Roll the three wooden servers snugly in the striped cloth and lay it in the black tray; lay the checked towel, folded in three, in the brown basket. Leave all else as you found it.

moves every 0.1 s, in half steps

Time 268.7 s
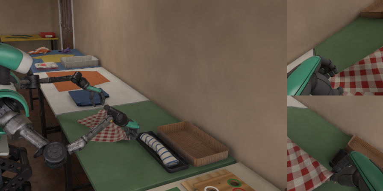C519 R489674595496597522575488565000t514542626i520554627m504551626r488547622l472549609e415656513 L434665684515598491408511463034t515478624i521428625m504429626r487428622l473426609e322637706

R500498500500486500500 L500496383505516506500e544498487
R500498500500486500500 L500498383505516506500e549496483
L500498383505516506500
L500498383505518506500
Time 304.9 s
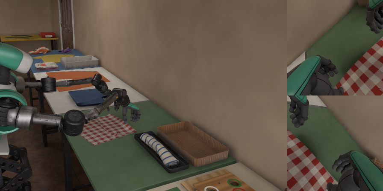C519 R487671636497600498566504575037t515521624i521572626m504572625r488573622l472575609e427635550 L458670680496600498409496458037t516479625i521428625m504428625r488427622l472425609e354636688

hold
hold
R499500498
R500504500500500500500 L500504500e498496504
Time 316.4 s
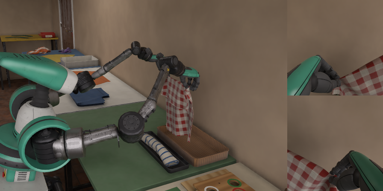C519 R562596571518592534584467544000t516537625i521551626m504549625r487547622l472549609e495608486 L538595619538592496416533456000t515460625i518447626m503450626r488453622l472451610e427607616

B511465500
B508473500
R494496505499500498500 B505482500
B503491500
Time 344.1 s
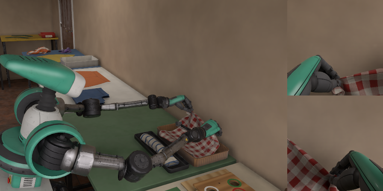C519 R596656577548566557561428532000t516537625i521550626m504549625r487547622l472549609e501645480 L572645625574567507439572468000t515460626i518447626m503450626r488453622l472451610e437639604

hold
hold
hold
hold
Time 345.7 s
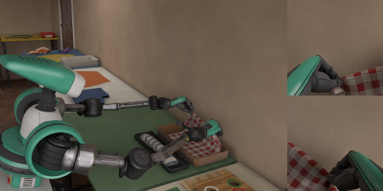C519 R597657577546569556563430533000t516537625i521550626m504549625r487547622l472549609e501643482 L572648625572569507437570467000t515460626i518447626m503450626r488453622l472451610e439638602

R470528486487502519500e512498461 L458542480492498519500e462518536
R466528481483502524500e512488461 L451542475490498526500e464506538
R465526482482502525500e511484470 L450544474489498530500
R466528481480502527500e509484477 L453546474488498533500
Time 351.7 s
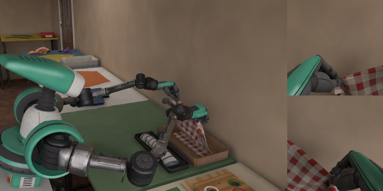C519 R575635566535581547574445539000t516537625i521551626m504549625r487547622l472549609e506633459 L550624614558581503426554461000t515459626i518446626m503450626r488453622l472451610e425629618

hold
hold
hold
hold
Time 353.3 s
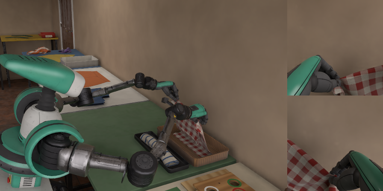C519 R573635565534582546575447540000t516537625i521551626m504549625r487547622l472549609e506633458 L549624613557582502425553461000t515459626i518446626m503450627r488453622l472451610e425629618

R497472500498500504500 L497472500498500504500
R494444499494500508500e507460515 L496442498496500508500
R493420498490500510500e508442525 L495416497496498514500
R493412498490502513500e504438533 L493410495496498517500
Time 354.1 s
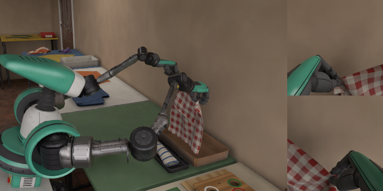C519 R570607564520591536583465544000t516537625i521551626m504549625r487547622l472549609e506614469 L546596611541591497417535457000t515459625i518446626m503450627r488453622l472451610e435608609

R451448475489502515500 L453446474494498518500
R445466470489502515500 L445464470494498518500
R447484471489500515500 L446482472496500517500e484480508
R449494472490500513500 L448496475494500515500
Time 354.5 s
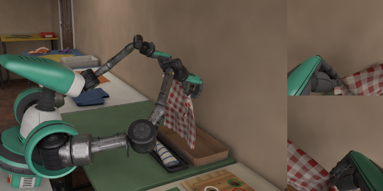C519 R559599558510595529586477545000t516537625i521551626m504548625r487547622l472549609e506608469 L535588605529595493414523455000t515459625i518446626m503450627r488453622l472451610e434601608

R451502475490500513500e500492482 L451504475494500515500
R454508476490500513500e500492482 L454508476494500515500
R466518481492500509500 L466518481497500513500
R480530488497500505500 L478528489496500508500
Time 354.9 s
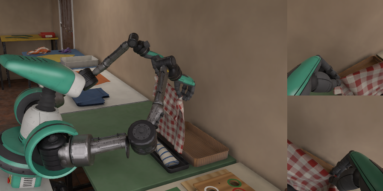C519 R549601553503597523588487546000t516537625i521551626m504548625r487547622l472549609e506607465 L525590600520597490412514454000t515459625i518446626m503450627r488453622l472451610e431601610

R491540495 L491540495
R499542498498500501500 L498542501
R507540505500500500500 L507542505502500499500
R518542509502500496500 L515540509502500496500
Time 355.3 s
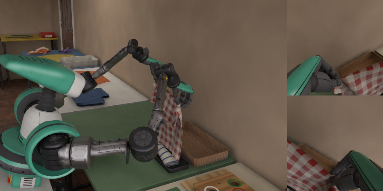C519 R549610553502598522588488546000t516537625i521551626m504548625r487547622l472549609e507612462 L525598600519598489412512454000t515459625i518446626m503450627r488453622l472451610e429607613

R531540516506500492500 L531540516504500492500
R543540521508500488500 L543540524504500486500
R550540526510500487500 L550540526504502483500
R548540527511498485500 L548540527504500483500
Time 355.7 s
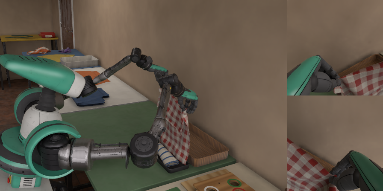C519 R557619557509596527587479546000t516537625i521551626m504548625r487547622l472549609e507618462 L533607604527596492413521455000t515459625i518446626m503450627r488453622l472451610e430613615

R546544524513498484500 L546544524508500481500
R542550520513500481500e500534490 L541550521508500478500e489538512
R538556518515500480500e499538483 L538558521509502477500e481544515
R535560520516498479500e497542484 L535560520508502475500e482548512
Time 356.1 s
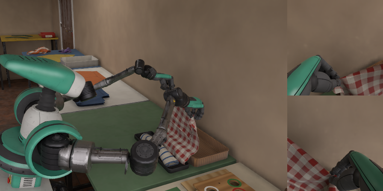C519 R567629562520591535583465544000t516537625i521551626m504549625r487547622l472549609e507625461 L543617609541591497417535457000t515459625i518446626m503450627r488453622l472451610e428621616

R538560521516498479500 L535560520508502475500e486550509
R541556521516500479500 L539556522508500475500e491544502
R543550521515500480500 L543552524509500477500
R546542524515498480500 L546544524508502478500
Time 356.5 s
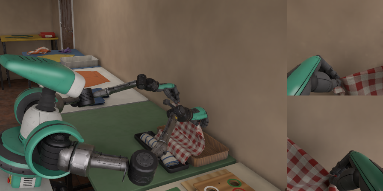C519 R576640567533583545576449540000t516537625i521551626m504549625r487547622l472549609e506634461 L552629614555583502424552460000t515459626i518446626m503450627r488453622l472451610e427630617

R550536526513498481500 L547540526508502478500
R550534526513500481500 L550536526508502478500
R549528525513500484500 L548530527508500481500
R546522524510500487500 L546522524506500485500
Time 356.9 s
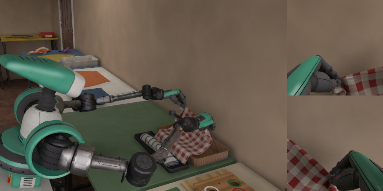C519 R587648572542574552568436536000t516537625i521550626m504549625r487547622l472549609e505640468 L562636620567574505432564465000t515459626i518446626m503450626r488453622l472451610e431635612

R545512523508500488500 L545514523504500486500
R542508523507500489500 L542510523505502488500
R541504521507498489500 L539508522504502489500
R534504519506500492500 L534506519502500490500
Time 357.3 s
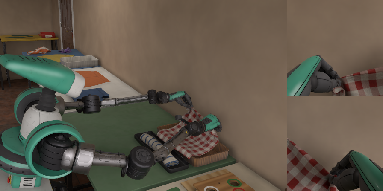C519 R596650577547568556562429534000t516537625i521550626m504549625r487547622l472549609e503639479 L572639625573568507437570468000t515459626i518446626m503450626r488453622l472451610e438634605

R520502509503500495500 L519504510
hold
L500496500502500499500
R498498501
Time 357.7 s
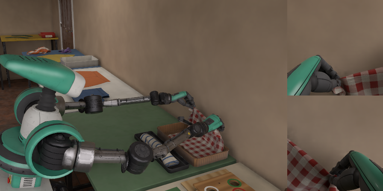C519 R599650578548566557561428533000t516537625i521550626m504549625r487547622l472549609e502637483 L574639626574567507439572468000t515459626i518446626m503450626r488453622l472451610e440633602

hold
R500500500
hold
hold
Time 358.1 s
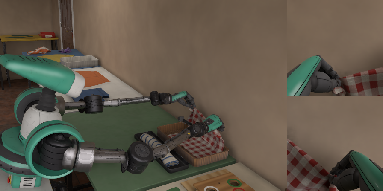C519 R599650579548566557561428533000t516537625i521550626m504549625r487547622l472549609e502638483 L574639626575566507439572468000t515459626i518446626m503450626r488453622l472451610e441633602

hold
hold
hold
hold
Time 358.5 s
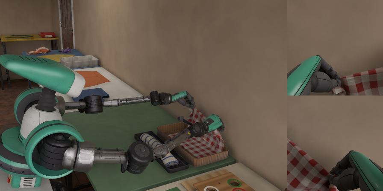C519 R599650579548566557561428533000t516537625i521550626m504549625r487547622l472549609e502638483 L574639626575566507439572468000t515459626i518446626m503450626r488453622l472451610e441633602

hold
hold
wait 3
R500516500 L500518500
R500534500 L500536500
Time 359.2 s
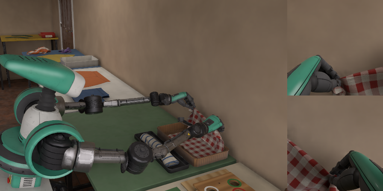C519 R599652579548566557561428533000t516537625i521550626m504549625r487547622l472549609e502638483 L574642626574566507439572468000t515459626i518446626m503450626r488453622l472451610e441634602

R496544498497502505500 L492548496497498505500
R489540493493502511500 L481548492495498512500
R477534488488502517500 L466546484492498519500e470518530
R469528481487502521500e515486459 L457544479491498523500
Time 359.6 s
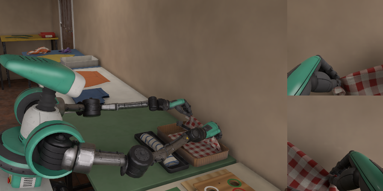C519 R596661577543574552568435536000t516537625i521550626m504549625r487547622l472549609e502641481 L570652624568574506433565465000t515459626i518446626m503450626r488453622l472451610e437639604

R464524481482502525500e517478460 L451542475490498529500
R464526481480502527500e513478469 L449544472490498532500
R464526481479502528500 L449542472488498533500
R464524481479502528500 L450540471487498531500
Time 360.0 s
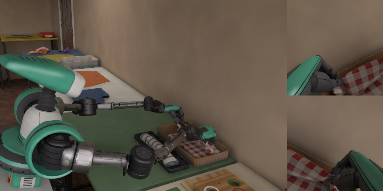C519 R588667572528587541579455541000t516537625i521550626m504549625r487547622l472549609e504637475 L558662619550587500421546458000t515459625i518446626m503450627r488453622l472451610e431640610

R465522482482500528500 L453538474487500531500
R468520483482500525500 L458536477489500530500
R470520483482500525500 L462532479490500529500
R470520486483500524500 L466532481490500529500
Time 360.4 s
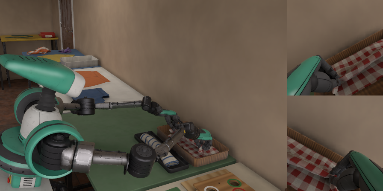C519 R580672568511595529586476545000t516537625i521551626m504548625r487547622l472549609e505634474 L549670613531595493414525455000t515459625i518446626m503450627r488453622l472451610e429641612

R473518489484500521500 L470528483490500526500
R478514489487500516500 L476524486492500519500
R488508495492500509500 L485514491496500511500
hold
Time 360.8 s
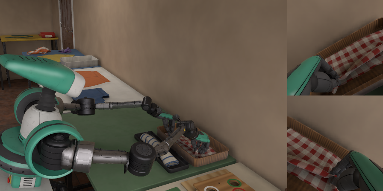C519 R576675567502597522588488547000t516537625i521551626m504548625r487547622l472549609e505634475 L545674611520597489412513454000t515459625i518446627m503450627r488453622l472451610e429641612

R500498500
hold
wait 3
Rt502527488i498484493m500494497l500501500 L500498500t503472488i502518493m502509495r500499500l500499500
Rt501517493i499493496m500501498r500506500l499506501 L500496500t502484493i502510496m502502497r499494500l499495500
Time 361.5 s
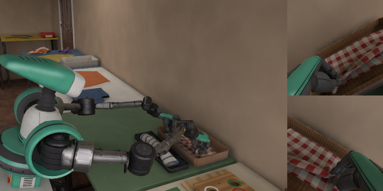C519 R576675567502598522588488547000t516537625i521550626m504548625r487547622l472549609e505633475 L545674611520597489412513454000t516459625i520446627m503450627r488453622l472451610e429640612

Rt500501498i500507500m500511500r500512500l499512501 Lt499502498i501496499m501491498r499483502l498484501
Rt499491499i499509499m500512500r500515501l500515500 L501496502t497513499i498490499m501488500r500483500l500484500
Rt499488500i499515500m500513500r500510500 Lt497515500i499487500m500484501
Ri500512500m500510501r500508500 L500496500t498513500i499491499m500489500r501495499l501494499
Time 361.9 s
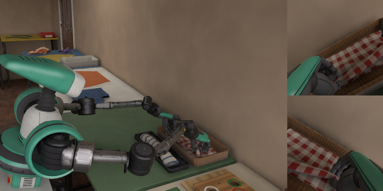C519 R576675567502597522588488547014t515531624i521560625m504561625r487561622l472563610e505633475 L545674611520597489412513454014t515467624i521437626m504439625r487436622l472435610e429640612

Rt500496501i500506500m500505501l501505500 L502496499t499505500i499497499m500495500l501497499
R496498498 Lt500501500i500501499
R486496493t500501500 L500492500
R476490486i500499500 L497486500
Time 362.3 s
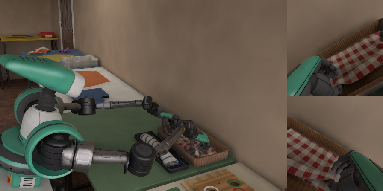C519 R575675566502597522588488547024t515527625i521566625m504566626r487566622l473568610e505634474 L545673611520597489412512454023t515472624i521434625m504434625r488435622l473432609e430640612

R473474483t500501500 L495470497
R476458486 L492456496e499478508
R483440488 L490442498e499470511
R484428487e506466482 L487436497
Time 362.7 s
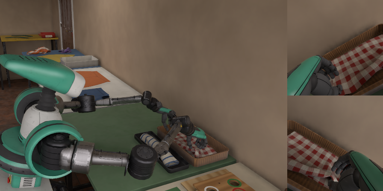C519 R571667563502597522588487546022t515528624i521565625m504566626r487566622l473568610e506631467 L544665611520597489412513454023t515472624i521435625m504434625r488435622l473432609e429636613

R476422481500500503500e507464474 L475430495500500503500
R467422470 L460426492
R452430457 L440432487
R441434447497500503500 L428436482498500501500
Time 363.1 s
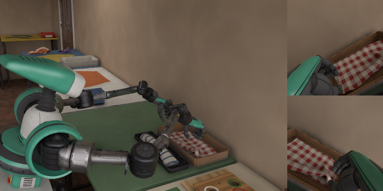C519 R564651558502597522588488546022t515528625i521565625m504566626r487566622l473568610e507625460 L536650609519598489412512454023t515472624i521435625m504434625r488435622l473432609e425632618

R436442444 L424442480498500504500
R440446446 L428448482
R453460458497500503500 L443458485
R469472471e496484473 L460472489500500503500
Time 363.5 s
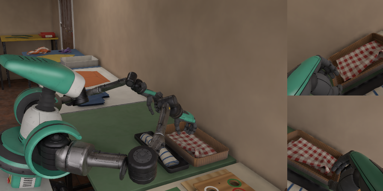C519 R552640547501598521588489546022t515528625i521565625m504566626r487566622l473568610e506623448 L522640605518598489412511454023t515472624i521435625m504434625r488435622l473432609e417629623

R483486486 L479486497
hold
hold
hold
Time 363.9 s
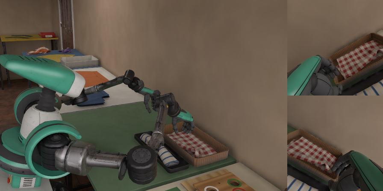C519 R550639545500598520588490546022t515528625i521565625m504566626r487566622l473568610e506621446 L519638605517598489412510454023t515472624i521435625m504434625r488435622l473432609e415629624

R515508519500500497500t500503500i500498500m500496500r500496500l500497500
R536520538502500493500t500505500i500496500m500494500r500494500l500495500 L499498498
R554534556501500489500t500505500i500495500m500494500r500494500l500495500
R565540566501502486500t500505500i500495500m500494500r500494499l500494500
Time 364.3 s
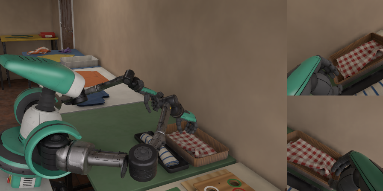C519 R556642552504598521588487546014t515532625i521562625m504560626r487561622l473564610e507623453 L519638605517598489412510454023t515472624i521435625m504434625r488435622l473432609e415629624

R568544573500502484500t500505500i500495500m500494500r500494500l500494500
R568544573500502484500t500505500i500495500m500494500r500494500l500494500e498508582
R564548569502502483500t500505500i500495500m500494499r500495500l500494500e494508578
R561552561504500483500t500505500i500495500m500495499r500496500l500495500
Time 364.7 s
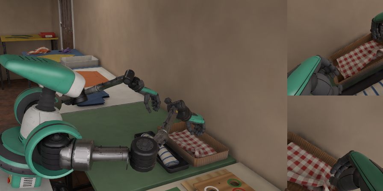C519 R571652567514597520586478545002t515538625i521556625m504553626r487554622l472557610e507625470 L519638605517598489412510454023t515472624i521435625m504434625r488435622l473432609e415629624

R553562552504500486500t500505500i500495500
R545568546505502488500t500504499i500498499
R536570538507502489500t501511496i500494498m500497499
R528568528504500492500t502520491i499489495m501495497
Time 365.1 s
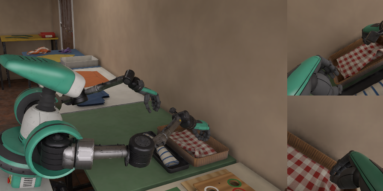C519 R581665576521595523585470544000t515543624i521553625m504550625r487551622l472553610e503630483 L519638605517598489412510454023t515472624i521435625m504434625r488435622l473432609e415629624

R516560513t501512496i499493498m501497499
R503554500500500500500t501502499i500498499m500499500
R492536484498500507500i500497499
R483516473493500514500t500502499i500497499m500499500
